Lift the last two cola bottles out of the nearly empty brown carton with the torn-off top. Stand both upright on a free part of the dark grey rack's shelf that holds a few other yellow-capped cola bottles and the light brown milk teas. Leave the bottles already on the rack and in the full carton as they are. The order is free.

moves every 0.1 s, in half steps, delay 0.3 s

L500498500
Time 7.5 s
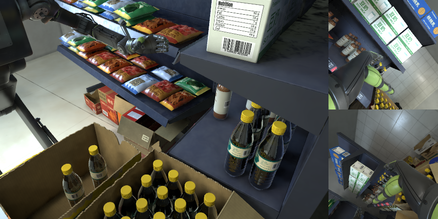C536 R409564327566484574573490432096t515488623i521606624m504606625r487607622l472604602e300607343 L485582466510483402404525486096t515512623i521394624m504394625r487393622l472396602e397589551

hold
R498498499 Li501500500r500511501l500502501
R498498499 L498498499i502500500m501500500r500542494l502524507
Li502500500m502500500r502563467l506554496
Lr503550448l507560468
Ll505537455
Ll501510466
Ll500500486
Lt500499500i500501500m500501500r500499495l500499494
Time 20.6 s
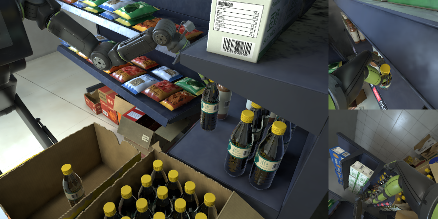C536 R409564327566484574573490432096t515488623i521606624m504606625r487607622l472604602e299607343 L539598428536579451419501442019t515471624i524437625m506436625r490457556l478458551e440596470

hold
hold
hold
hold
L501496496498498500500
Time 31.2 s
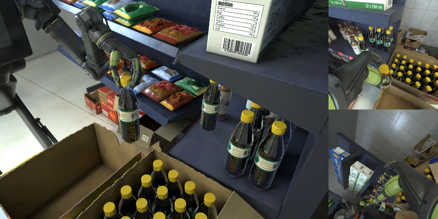C536 R409564327566484574573490432096t515488623i521606624m504606625r487607622l472604602e299607343 L473587404505580440400499491018t515470624i524438625m506435625r490457555l478458551e429609475

L589516535498468499500e512488505
L583516518500474498500
L575514501500480498500
L564514484500486498500t505480493i498511496
L557514473500492498500
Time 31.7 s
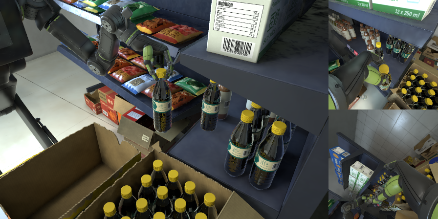C536 R409564327566484574573490432096t515488623i521606624m504606625r487607622l472604602e299607343 L499588416523580444408499461018t514470624i524438625m506435625r490457555l478458551e434605478

L549512465500496498500
L541508465
L529504470
L517502479
L506498490
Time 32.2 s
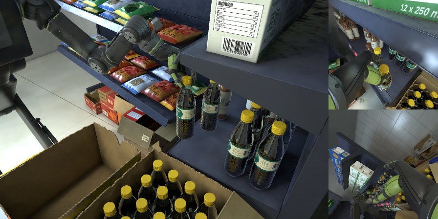C536 R409564327566484574573490432096t515488623i521606624m504606625r487607622l472604602e299607343 L518594411529580447413499451018t515470624i523438625m506435625r490457555l478458551e438599469

hold
hold
hold
hold
hold
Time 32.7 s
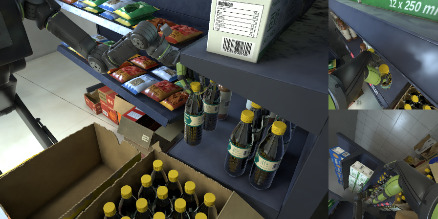C536 R409564327566484574573490432096t515488623i521606624m504606625r487607622l472604602e299607343 L522595407530579447413500451018t516470624i523438625m505435625r490457555l478458551e438597467

L498494500
hold
L498494500
hold
hold
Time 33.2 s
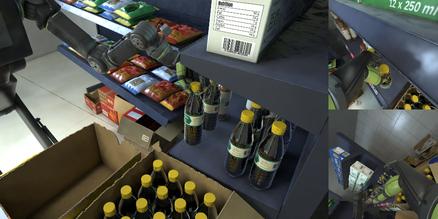C536 R409564327566484574573490432096t515488623i521606624m504606625r487607622l472604602e299607343 L522595407530579447413500451018t516470624i523438625m505435625r490457555l478458551e438597467

hold
L499496502
L498500500
L500504500t503480493
L502506500
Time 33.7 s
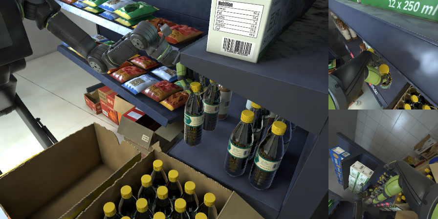C536 R409564327566484574573490432096t515488623i521606624m504606625r487607622l472604602e299607343 L522595407530579447413500451018t516470624i523438625m505435625r490457555l478458551e438597467

L502506500
L500506500
L500504500
L500506502
L499494502
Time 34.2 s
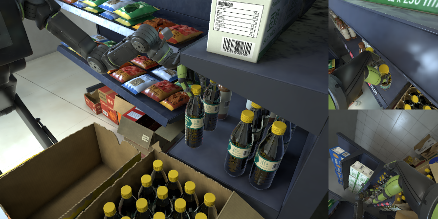C536 R409564327566484574573490432096t515488623i521606624m504606625r487607622l472604602e299607343 L523597406530579447413500451018t515470624i523438625m505435625r490457555l478458551e438597466

hold
hold
hold
hold
hold
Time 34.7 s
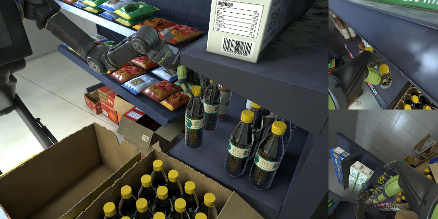C536 R409564327566484574573490432096t515488623i521606624m504606625r487607622l472604602e299607343 L523598406530579447413500451018t515470624i523438625m505435625r490457555l478458551e438597466

L503496495498498500500
L505498488t502485496i499508498m500507498
L503500487t501495499i500503499m500502499
L501500489t500501500i500499500m500499500
L500500492t500503500i500497500m500497500
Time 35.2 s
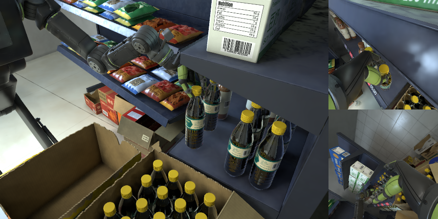C536 R409564327566484574573490432096t515488623i521606624m504606625r487607622l472604602e299607343 L524598405530579447413499450018t515470624i523438625m505435625r490457555l478458551e438597465

L497498495t500504500i500495500m500495500
Lt500516500i500485500m500483500r500502504l500502504
L496498499t500520500i501474499m500476500r500501503l500501503
Li500480499m500484500r500502506l501502505
L497500503i499492500m501495500l500500503
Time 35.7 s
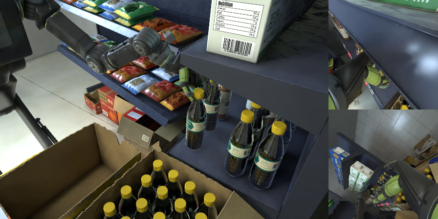C536 R409564327566484574573490432096t515488623i521606624m504606625r487607622l472604602e299607343 L524598402530579447413499450025t515474624i524434626m506432625r490457555l478458551e438596463

L491498513t500502500l500500503
L483496523i500502500r500500502l500500502
L472494534r500500502
L462492545r500500502l501500501
L452490554r500500502l501500501
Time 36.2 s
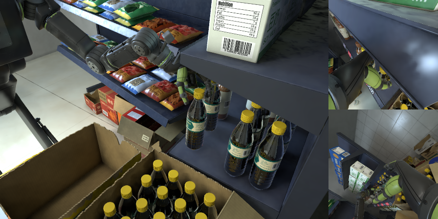C536 R409564327566484574573490432096t515488623i521606624m504606625r487607622l472604602e299607343 L523598402530579447413499450066t515493624i523412626m506412625r490459562l478460557e438596463

L445490560r500500502
L441490559l500501501e482530550
L442488554
L446488547
L454490537
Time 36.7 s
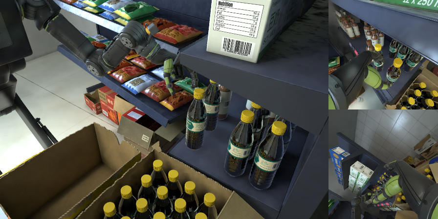C536 R409564327566484574573490432096t515488623i521606624m504606625r487607622l472604602e299607343 L512596414530579447413499450065t515493624i524413625m507413625r490459565l479460559e433605473

L465492525
L478494518
L490496509
hold
hold
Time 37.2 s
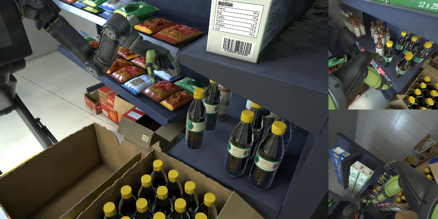C536 R409564327566484574573490432096t515488623i521606624m504606625r487607622l472604602e299607343 L498594426530579447413499450065t515493624i524413625m507413625r490460566l478461559e428610483

hold
L499498502
hold
L499498504
hold
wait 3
